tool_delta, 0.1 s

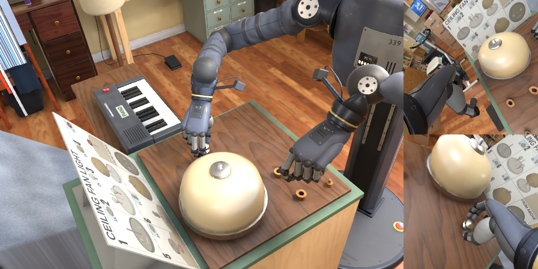R -60 735 749, 1 100 0, -34 1 -94, 37, tips 15 20 124, 24 73 125, 6 73 125, -10 40 66, -21 39 59. L 162 594 503, 0 100 0, 89 0 46, 32, tips 16 -14 108, 16 -79 109, 6 -44 74, -10 -40 66, -21 -39 60. Camera 778, -6 67 74, 100 9 0

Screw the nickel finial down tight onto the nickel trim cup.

R500500514500500500492t500504500i500495500m500496500r500500500l499500500 L500500500500500500501t500500500i500500500m500500500r500500500l501500499
